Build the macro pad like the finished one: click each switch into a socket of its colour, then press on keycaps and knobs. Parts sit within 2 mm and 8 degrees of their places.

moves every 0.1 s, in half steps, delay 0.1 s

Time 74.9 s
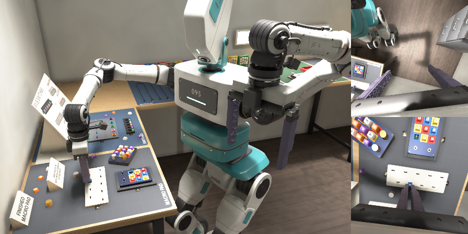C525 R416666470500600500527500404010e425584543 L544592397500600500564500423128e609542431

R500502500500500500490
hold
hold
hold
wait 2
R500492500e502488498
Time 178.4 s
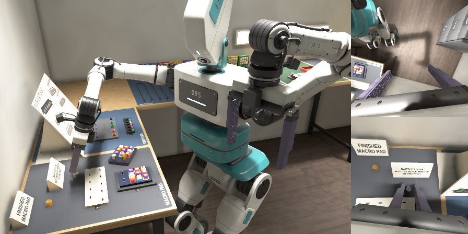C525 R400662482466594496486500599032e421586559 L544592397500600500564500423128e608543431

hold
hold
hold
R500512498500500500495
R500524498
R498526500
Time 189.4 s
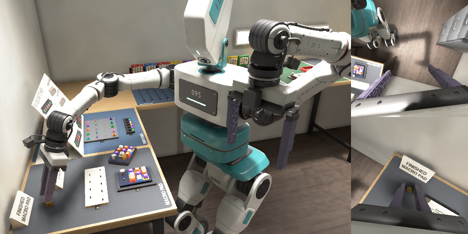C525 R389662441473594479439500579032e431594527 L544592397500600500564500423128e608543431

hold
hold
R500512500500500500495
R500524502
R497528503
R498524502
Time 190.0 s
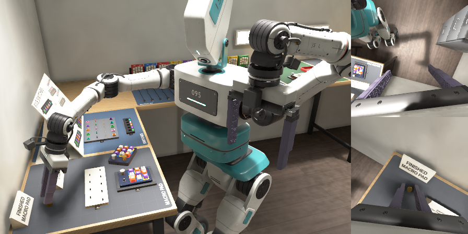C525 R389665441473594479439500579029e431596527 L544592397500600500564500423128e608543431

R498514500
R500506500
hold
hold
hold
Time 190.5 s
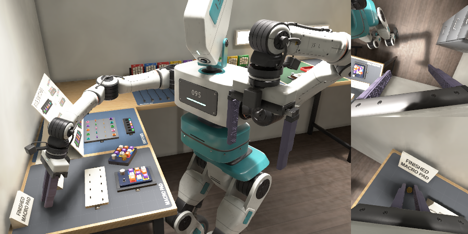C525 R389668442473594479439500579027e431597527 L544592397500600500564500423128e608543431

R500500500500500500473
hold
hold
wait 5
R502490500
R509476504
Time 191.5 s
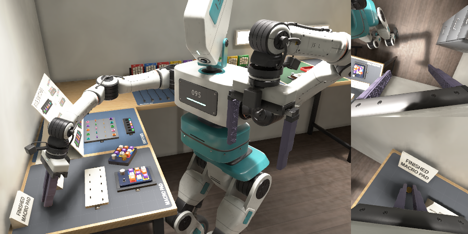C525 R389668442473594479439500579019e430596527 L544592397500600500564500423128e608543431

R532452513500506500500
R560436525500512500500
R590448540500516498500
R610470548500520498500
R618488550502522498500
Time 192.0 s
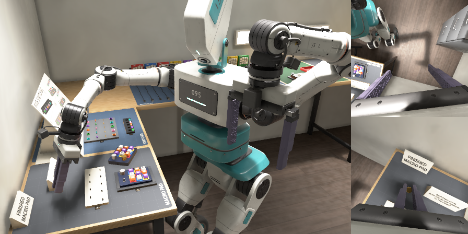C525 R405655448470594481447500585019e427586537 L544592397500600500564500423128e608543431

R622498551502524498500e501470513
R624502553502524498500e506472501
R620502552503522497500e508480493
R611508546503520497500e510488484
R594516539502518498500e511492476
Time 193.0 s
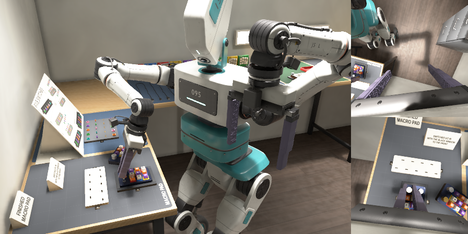C525 R449659468467594491473500596019e429580534 L544592397500600500564500423128e608543431

hold
hold
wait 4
R500504500
R500506500
R500506500
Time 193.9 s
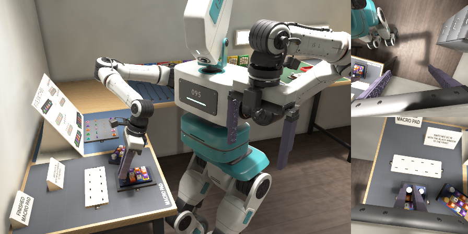C525 R449660468467594491473500596019e429581534 L544592397500600500564500423128e608543431

R500508500
R500512500
R500516500
R500512500
R500504500
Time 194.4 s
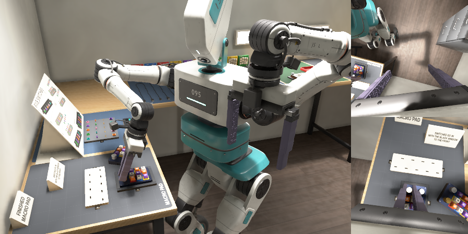C525 R448663468467594491473500596019e429582534 L544592397500600500564500423128e608543431

hold
hold
R500502500
hold
hold
R500502500500500500510
R500502500500500500506
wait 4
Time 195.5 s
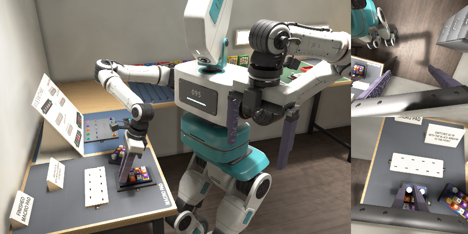C525 R448663468467594491473500596025e429583534 L544592397500600500564500423128e608543431

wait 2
R500486500
R500474500
R498480498
R497492497
hold
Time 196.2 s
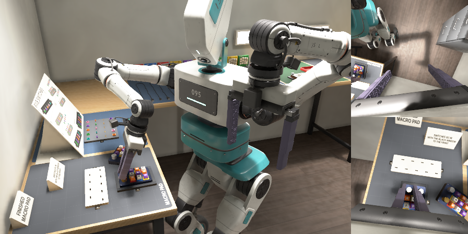C525 R448659467467594491473500596025e429581534 L544592397500600500564500423128e608543431

R498500500
R498502500500500500476
hold
R500500500
hold
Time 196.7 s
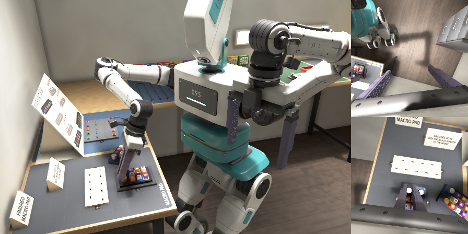C525 R448660467467594491473500596006e429581534 L544592397500600500564500423128e608543431

hold
R500506500
R500512500
R500518500
R502522500
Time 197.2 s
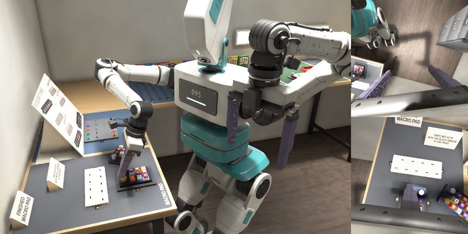C525 R448661467467594491473500596000e429582534 L544592397500600500564500423128e608543431

R502532500
R502538500
hold
R500536500
R500520500
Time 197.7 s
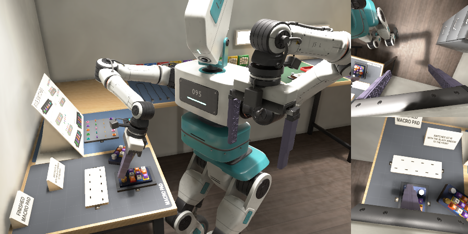C525 R448661467465593490473500596000e429582534 L545592397500600500564500423128e608543431

R502504500
R502500500
hold
R500500500
hold
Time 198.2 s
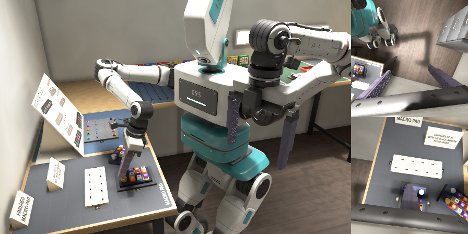C525 R448661467467594491473500596000e429582534 L544592397500600500564500423128e608543431

hold
hold
R493490503
R482474508500500500540
R452446524500500500540
R424422539500500500540
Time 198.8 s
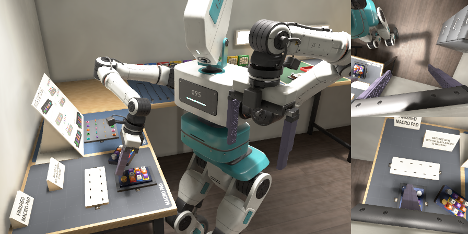C525 R445657469467594491472500596000e428581536 L544592397500600500564500423128e608543431

R410412546500500500540e487464589
R412416547502500500540
R438438534502500500534
R466466517
R484486507
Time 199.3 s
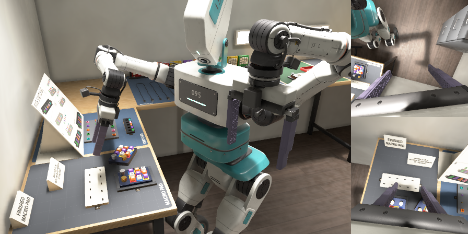C525 R424637479467594491472500596080e425573557 L544592397500600500564500423128e608544431

hold
hold
hold
hold
hold
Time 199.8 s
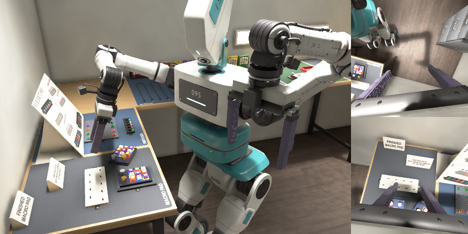C525 R423635480467594491473500596080e425573558 L544592397500600500564500423128e608543431

hold
hold
hold
hold
hold
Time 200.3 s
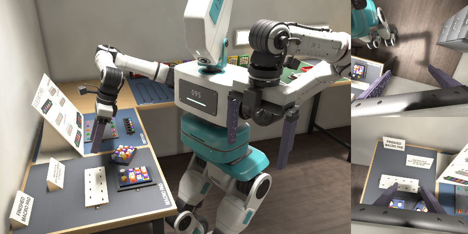C525 R423636480467594491473499596080e425573558 L544592397500600500564500423128e608543431

done
